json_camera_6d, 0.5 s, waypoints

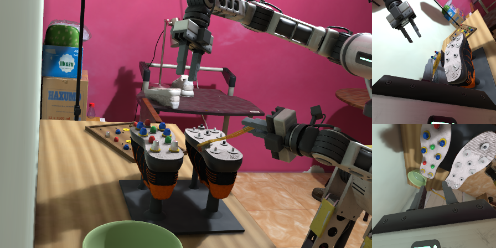R 2 -128 1183, -18 96 -20, 60 26 76, 40. L 146 3 1094, -70 -22 68, 22 84 49, 7. Base. Camera 1350, 12 -95 -28
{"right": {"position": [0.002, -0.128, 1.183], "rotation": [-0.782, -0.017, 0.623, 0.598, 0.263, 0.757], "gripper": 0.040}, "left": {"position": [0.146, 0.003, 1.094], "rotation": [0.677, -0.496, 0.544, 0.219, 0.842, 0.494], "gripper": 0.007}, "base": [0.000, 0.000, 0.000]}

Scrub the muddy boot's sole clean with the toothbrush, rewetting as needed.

{"right": {"position": [0.002, -0.128, 1.183], "rotation": [-0.782, -0.018, 0.623, 0.598, 0.263, 0.757], "gripper": 0.040}, "left": {"position": [0.219, 0.022, 1.173], "rotation": [0.897, -0.193, 0.397, 0.073, 0.952, 0.297], "gripper": 0.000}, "base": [0.000, 0.000, 0.000]}
